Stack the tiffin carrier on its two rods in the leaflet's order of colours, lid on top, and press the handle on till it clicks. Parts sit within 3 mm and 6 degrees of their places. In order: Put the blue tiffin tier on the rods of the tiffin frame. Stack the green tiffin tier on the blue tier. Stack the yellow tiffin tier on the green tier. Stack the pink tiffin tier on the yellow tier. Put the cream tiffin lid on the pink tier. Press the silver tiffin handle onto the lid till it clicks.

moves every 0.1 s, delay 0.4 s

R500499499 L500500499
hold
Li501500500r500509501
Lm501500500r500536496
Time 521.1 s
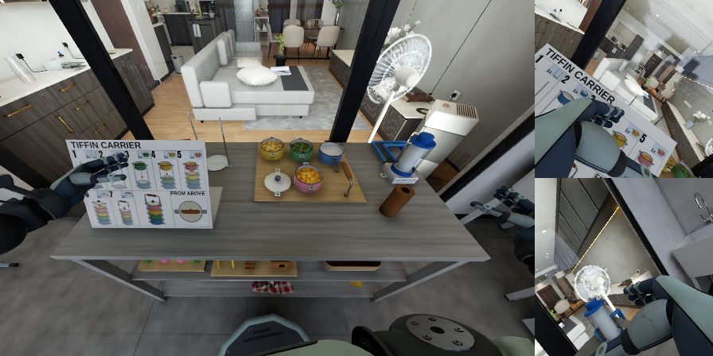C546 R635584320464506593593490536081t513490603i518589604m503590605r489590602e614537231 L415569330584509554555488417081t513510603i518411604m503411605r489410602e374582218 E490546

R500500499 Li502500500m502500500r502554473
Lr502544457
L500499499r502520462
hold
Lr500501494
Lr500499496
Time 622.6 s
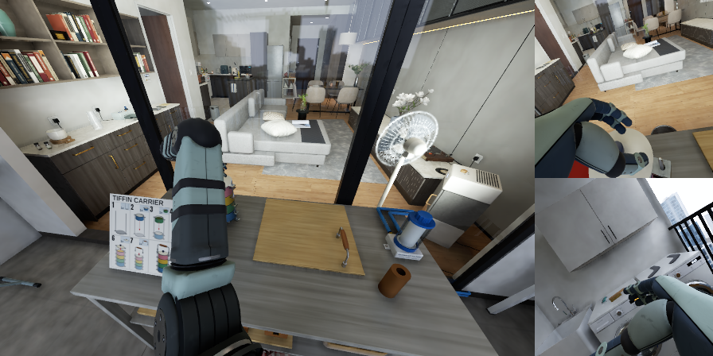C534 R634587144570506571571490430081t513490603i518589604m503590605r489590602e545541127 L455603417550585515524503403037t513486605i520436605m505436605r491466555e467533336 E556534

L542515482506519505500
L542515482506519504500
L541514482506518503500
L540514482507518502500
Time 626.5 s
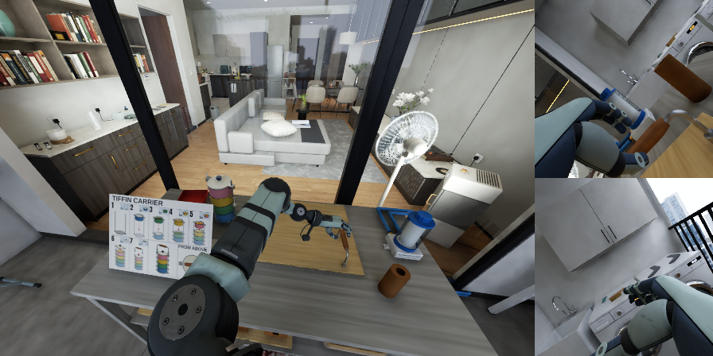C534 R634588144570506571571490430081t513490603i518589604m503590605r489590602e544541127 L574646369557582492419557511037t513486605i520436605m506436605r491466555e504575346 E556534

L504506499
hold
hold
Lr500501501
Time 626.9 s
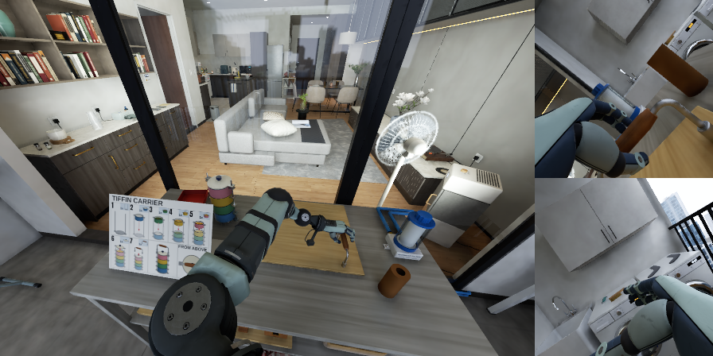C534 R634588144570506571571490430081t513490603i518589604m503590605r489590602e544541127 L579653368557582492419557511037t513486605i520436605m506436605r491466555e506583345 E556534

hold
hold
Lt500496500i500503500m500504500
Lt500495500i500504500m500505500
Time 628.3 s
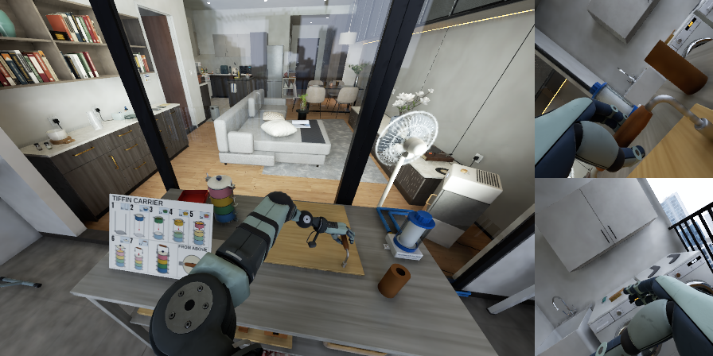C534 R634588144570506571571490430081t513490603i518589604m503590605r489590602e544541127 L580654368557582492419557512019t513477605i520444605m506446605r491466555e507585345 E556534

Lt500501499i500504500m500505499
L499500499i500504500
Li500505500m500502500
Li500505500
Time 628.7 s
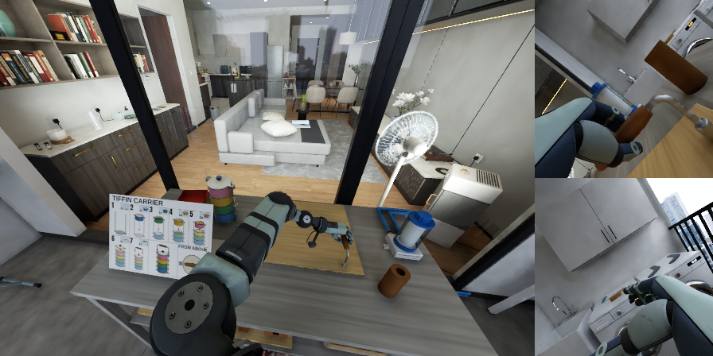C534 R634588144570506571571490430081t513490603i518589604m503590605r489590602e544541127 L580654368557582492419557512008t513471605i520449605m506453606r491466555e507585345 E556534

Li500503500
Lt500492498i498504498m499503498r500499500
Lt502481493i497509495m499509494r500499498
Lt504471486i496514493m498513491
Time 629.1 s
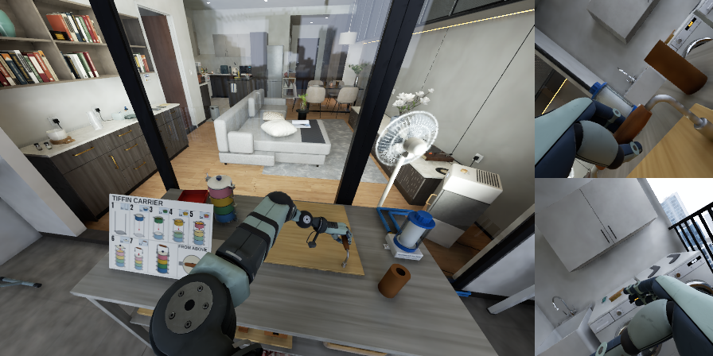C534 R634588144570506571571490430081t513490603i518589604m503590605r489590602e544541127 L580654368557582492419557511004t513472604i520454605m506458605r491467555e507585345 E556534

L499496500t504472485i497514493m499512492r500500498
L499490500m499509494r500500498
L499483500
L499476499500500500500t503475487r500500498
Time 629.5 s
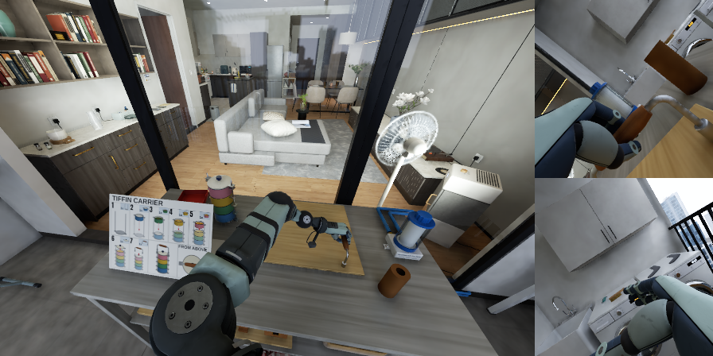C534 R634588144570506571571490430081t513490603i518589604m503590605r489590602e544541127 L580654368557582492419557511000t513469603i519457604m504462603r491466554e507585345 E556534

L499475499t502476487r500500498
L499480499
L499489500r500499498
L499495500
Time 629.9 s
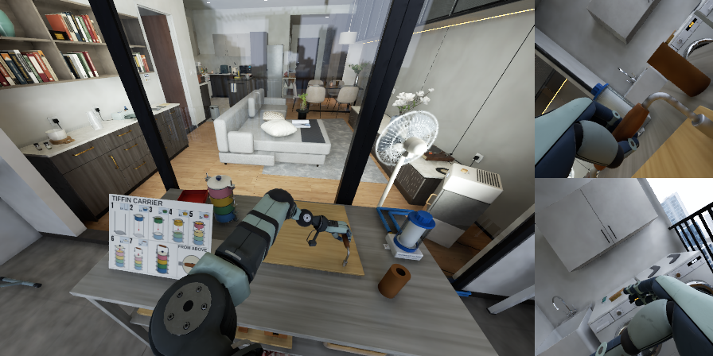C535 R634588144570506571571490430081t513490603i518589604m503590605r489590602e544541126 L580652368557582492419557511000t514466602i518458604m505464602r491465552e507582344 E556534

hold
L499499500m499509494r500499498
hold
hold
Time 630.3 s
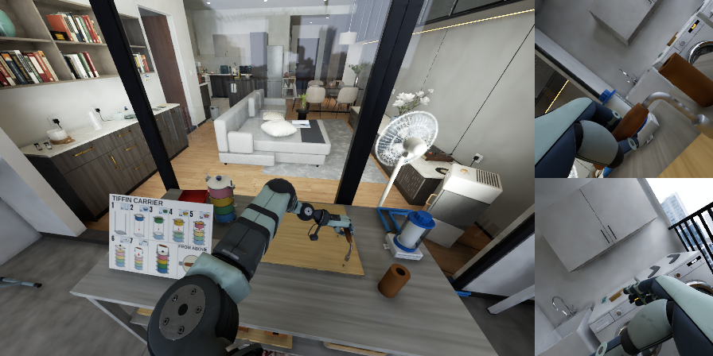C534 R634588144570506571571490430081t513490603i518589604m503590605r489590602e544541127 L580644368557582492419557511000t514466602i518457604m505464602r491465550e507574345 E556534

L498493500
L496486501500499500500
L490480503500497500500t501477488
L481477507500495500500
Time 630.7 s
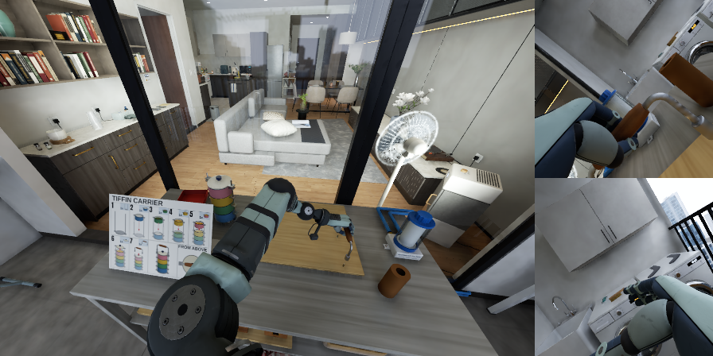C534 R634588144570506571571490430081t513490603i518589604m503590605r489590602e544541127 L580643368557582492419557511000t513465602i518457604m504464602r491463547e507574344 E556534

L469477512500493500500
L459479516500490500500
L453480518500488500500
L452479519500488500500e464473502
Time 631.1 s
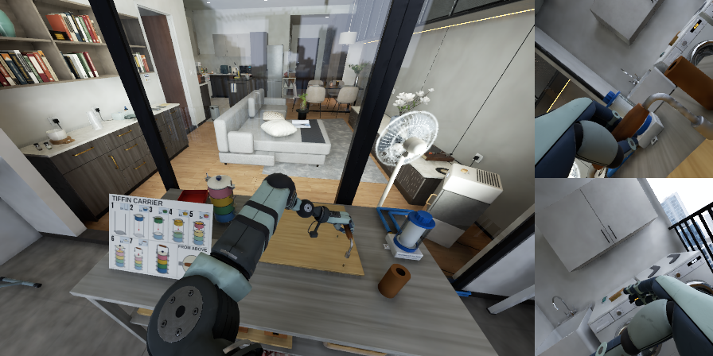C534 R634588144570506571571490430081t513490603i518589604m503590605r489590602e544541127 L578639369557582493419557510000t513465602i518457604m504464602r491463547e506568344 E556534

L452479519500488500500e462475501
L452479518500488500500
L453479518501488500500
L453480519501488500500
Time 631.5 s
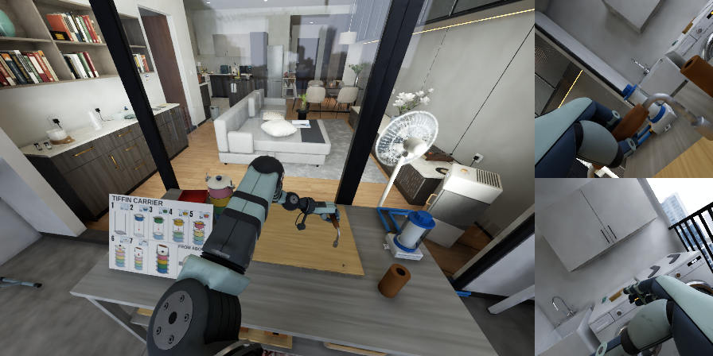C534 R634588144570506571571490430081t513490603i518589604m503590605r489590602e544541127 L563630375557582501418557498000t513465602i518457604m504464602r491463547e497556345 E556534

L453479519500487500500e469482492
L452479519500487500500e466482490
L452479518500488500500
L453479518501488500500t500477488i499512494m499510493
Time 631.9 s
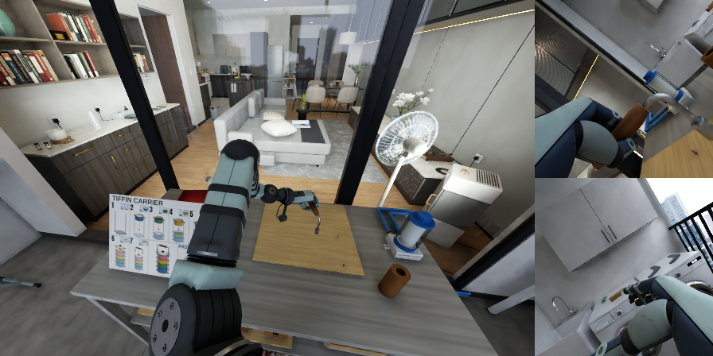C534 R634588144570506571571490430081t513490603i518589604m503590605r489590602e544541127 L543621383556582511420557484000t513465602i518457604m504464602r491463547e483546344 E556534

L454479518501487500500
L454479518500487500500i499514493e489488491
L453479518500488500500i500516492e491490492
L453479518501488500500
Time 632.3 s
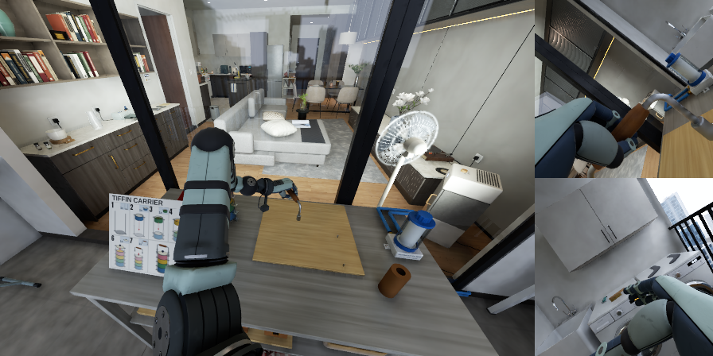C534 R634587144570506571571490430081t513490603i518589604m503590605r489590602e544540127 L526614390554582520423558471000t513465602i518457604m504464602r491463547e470538340 E556534

L453478519501487500500i498510495m499510493
L453478519500487500500t499477488i498508497
L453479518500488500500i498509496
L454480518501488500500i498512495e492498495
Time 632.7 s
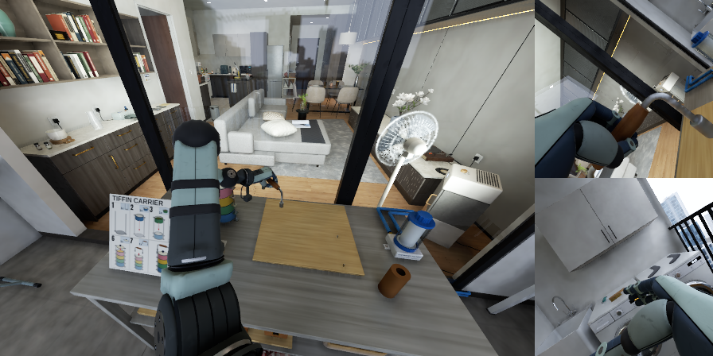C534 R634588144570506571571490430081t513490603i518589604m503590605r489590602e544541127 L504605399549582531431558457000t513465602i519458603m504465601r491463547e465534337 E556534

L454479518501487500500i498511495e497500498
L454479518500487500500i498511495e495499498
L455479518500487500500e493500499
L454480518501487500500i497507498e495504502
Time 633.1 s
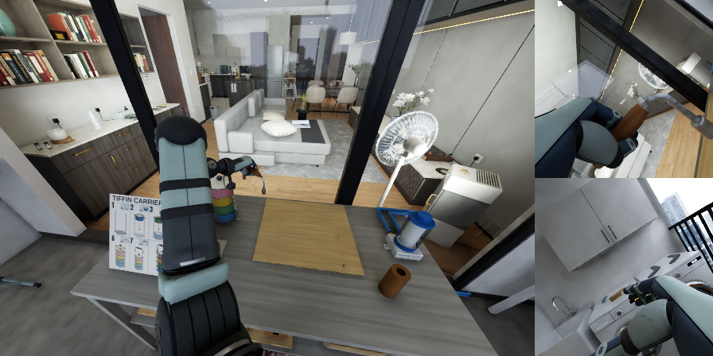C534 R634588144570506571571490430081t513490603i518589604m503590605r489590602e545541127 L484596408542582539440558445000t513465601i519457604m504464601r491463547e459531333 E556534

L455485518501488500500i497508497m499511493e495509505
L458493517500489500500i497509496e494512508
L469507513500491500500t499477489i497512495e496514510
L481519507501495500500e496515510
